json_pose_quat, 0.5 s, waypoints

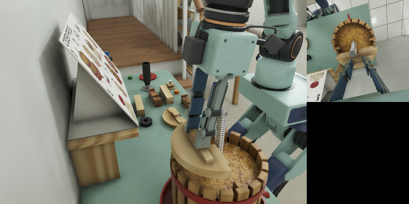R 495 350 1057, 17 0 -99, 0 100 0, 36. Base. Camera 649 666 1317, -19 -84 -50, -97 25 -5
{"arm": {"position": [0.495, 0.350, 1.057], "rotation": [0.083, -0.001, 0.997, -0.002], "gripper": 0.036}, "base": [0.000, 0.000, 0.000]}

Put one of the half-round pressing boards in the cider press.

{"arm": {"position": [0.486, 0.348, 1.047], "rotation": [0.081, -0.001, 0.997, 0.003], "gripper": 0.000}}
